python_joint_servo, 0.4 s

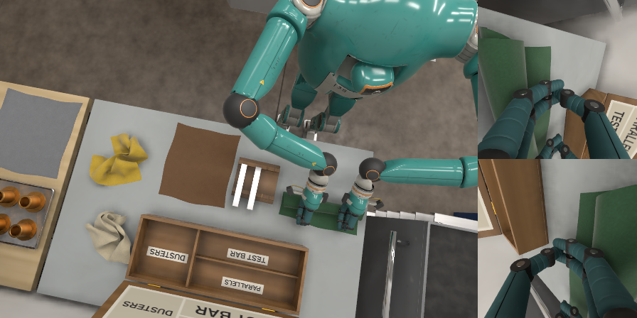R joints 95 42 -98 103 30 -67 -74, 593 -71 888, 76 0 -65, -65 0 -76, 0, tips 0 1 142, 12 1 144, -12 2 144. L joints 93 41 -96 105 -151 70 105, 581 67 886, 76 0 -65, 65 -1 76, 0, tips 0 0 142, 12 2 143, -12 2 144. Torso joints 470. Base. Camera 577 -295 1804, -16 -3 -99, -20 98 0
right.servo_j([1.652, 0.727, -1.710, 1.792, 0.529, -1.176, -1.300])
right.gripper.move(0.000)
right.move_thumb(0.000, 0.001, 0.142)
right.move_index(0.012, 0.001, 0.144)
right.move_middle(-0.012, 0.002, 0.144)
left.servo_j([1.623, 0.723, -1.679, 1.828, -2.633, 1.228, 1.829])
left.gripper.move(0.000)
left.move_thumb(0.000, 0.000, 0.142)
left.move_index(0.012, 0.002, 0.143)
left.move_middle(-0.012, 0.002, 0.144)
torso.move(0.470)
base.move(0.000, 0.000, 0.000)

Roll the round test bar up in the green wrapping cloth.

right.servo_j([1.648, 0.727, -1.712, 1.795, 0.514, -1.179, -1.291])
right.move_thumb(0.000, 0.020, 0.130)
right.move_index(0.012, -0.014, 0.136)
right.move_middle(-0.012, -0.012, 0.137)
left.servo_j([1.616, 0.718, -1.680, 1.829, -2.659, 1.233, 1.844])
left.move_thumb(0.000, -0.019, 0.130)
left.move_index(0.012, 0.014, 0.136)
left.move_middle(-0.012, 0.019, 0.135)
